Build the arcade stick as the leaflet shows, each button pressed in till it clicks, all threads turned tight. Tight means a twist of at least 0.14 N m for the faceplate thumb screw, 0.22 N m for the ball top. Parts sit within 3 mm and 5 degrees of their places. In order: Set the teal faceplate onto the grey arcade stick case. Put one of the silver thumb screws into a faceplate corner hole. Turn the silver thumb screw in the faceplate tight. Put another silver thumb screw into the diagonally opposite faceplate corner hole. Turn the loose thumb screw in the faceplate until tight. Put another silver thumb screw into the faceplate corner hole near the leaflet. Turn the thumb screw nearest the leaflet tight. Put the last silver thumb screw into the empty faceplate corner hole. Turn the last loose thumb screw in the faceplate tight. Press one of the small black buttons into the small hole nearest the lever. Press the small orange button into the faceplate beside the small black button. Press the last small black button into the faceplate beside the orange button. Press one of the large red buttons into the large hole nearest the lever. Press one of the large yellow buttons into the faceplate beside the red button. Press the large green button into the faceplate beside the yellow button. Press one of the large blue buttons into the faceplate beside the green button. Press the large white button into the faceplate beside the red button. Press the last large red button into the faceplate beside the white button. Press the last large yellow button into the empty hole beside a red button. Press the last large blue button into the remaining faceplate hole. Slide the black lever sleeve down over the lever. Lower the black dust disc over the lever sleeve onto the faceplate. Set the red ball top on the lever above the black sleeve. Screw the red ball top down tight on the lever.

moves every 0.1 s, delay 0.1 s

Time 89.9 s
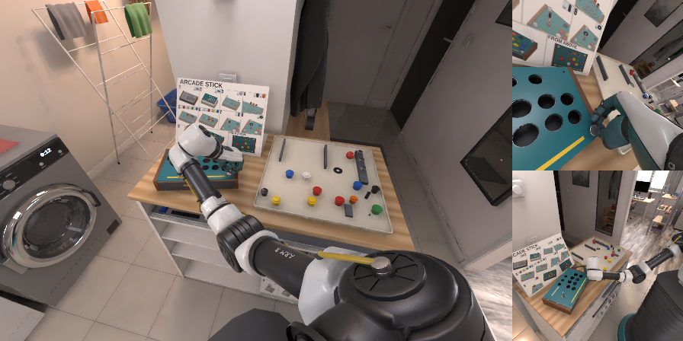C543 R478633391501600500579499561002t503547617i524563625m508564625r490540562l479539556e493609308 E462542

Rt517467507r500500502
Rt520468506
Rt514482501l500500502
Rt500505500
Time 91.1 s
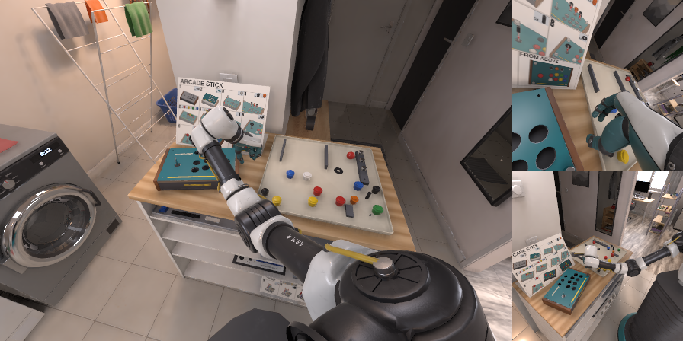C544 R496625402500600500581500559032t515523625i524570626m506570625r490540566l479539560e503606317 E462542

R553496519
R554496518
R555497515501501500500
R555497513
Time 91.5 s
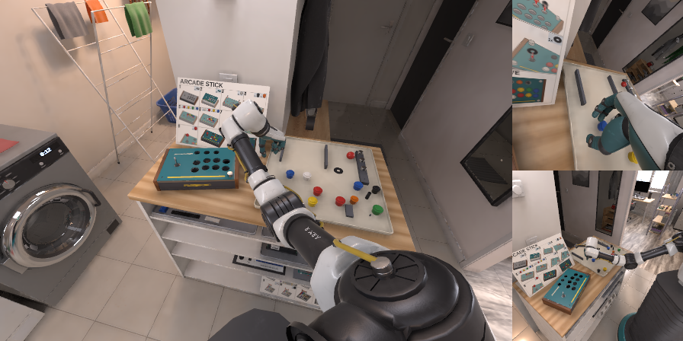C544 R517624410500600500581501558032t515523625i524570626m506570625r490540566l479539560e518605323 E462542

R556497512500501500500
R557498510500501499500
R556498508
R556499506501501500500
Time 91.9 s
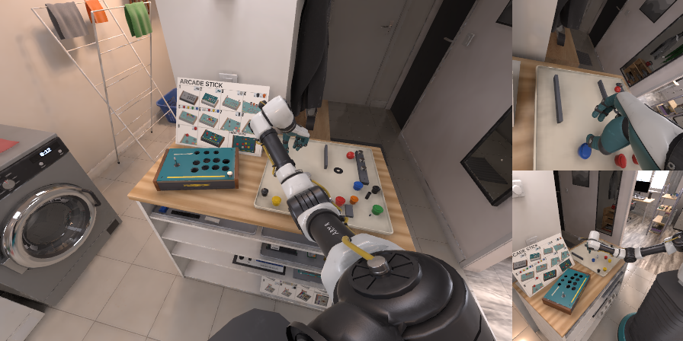C544 R539624415500600499582500557032t515523625i524570626m506570625r490540566l479539560e534603326 E462542

R557499505
R558500502500501500500
R558500500
R557500499500501500500
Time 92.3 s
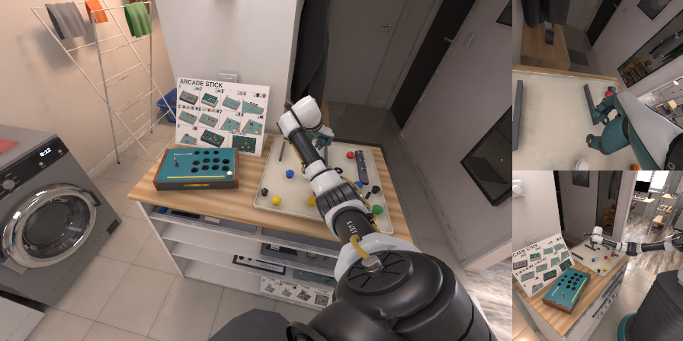C544 R562625417500600499583501556032t515523625i524570626m506570625r490540566l479539560e551600325 E462542

R557501497
R557501495501501500500
R556502493501501499500
R556503491
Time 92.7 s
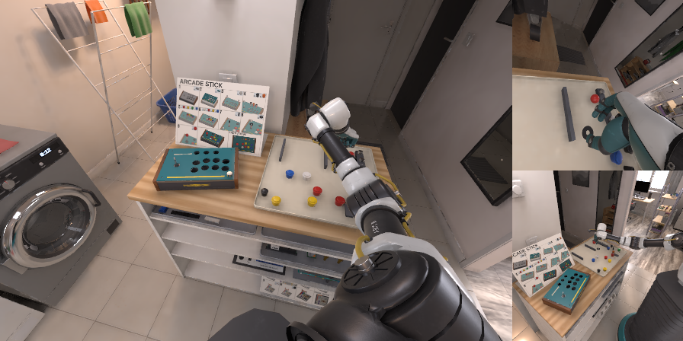C544 R584626416499600500583501556032t515523625i524570626m506570625r490540566l479539560e568594322 E462542

R555505489500501500500
R554507487500502500500
R546509487
R534512488
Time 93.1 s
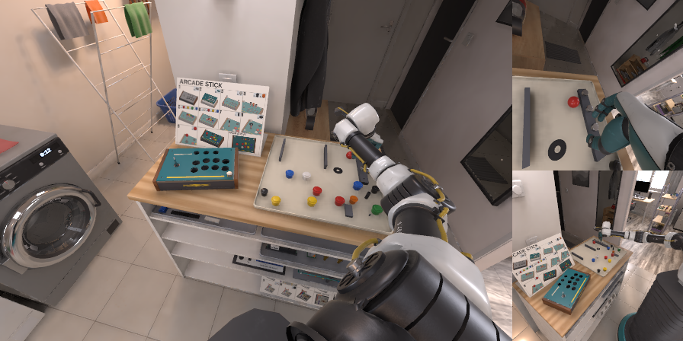C543 R605629413500600500584500554032t515523625i524570626m506570625r490540566l479539560e582585317 E462542

R520510491
R509505494500501500500
R502500497
hold
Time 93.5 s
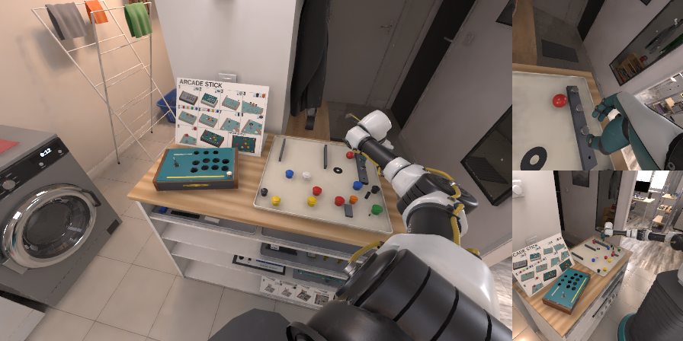C543 R613633410500600500585501553032t515523625i524570626m506570625r490540566l479539560e588581314 E462542

hold
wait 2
R499498497
R498498496
hold
